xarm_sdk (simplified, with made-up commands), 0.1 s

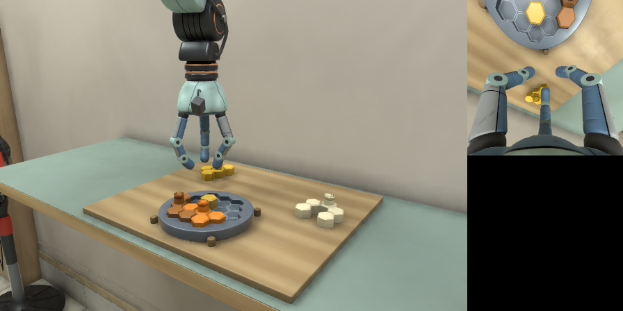R 561 169 78, -3 -2 -100, -17 99 -2, 40, tips 0 -28 147, 24 14 147, -24 15 146. Camera 56 -319 303, 74 61 -30, 63 -77 -1
arm.set_servo_cartesian([560.7, 168.7, 77.6, -179.1, -1.7, -170.4])
arm.set_gripper_position(239)
arm.move_thumb(0.0, -27.7, 146.7)
arm.move_index(24.3, 14.3, 146.8)
arm.move_middle(-24.0, 14.5, 146.2)

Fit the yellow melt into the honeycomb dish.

arm.set_servo_cartesian([604.1, 187.5, 77.6, -178.9, -0.8, -192.4])
arm.set_gripper_position(241)
arm.move_thumb(0.0, -28.6, 146.6)
arm.move_index(24.7, 14.5, 146.8)
arm.move_middle(-23.8, 14.5, 146.1)
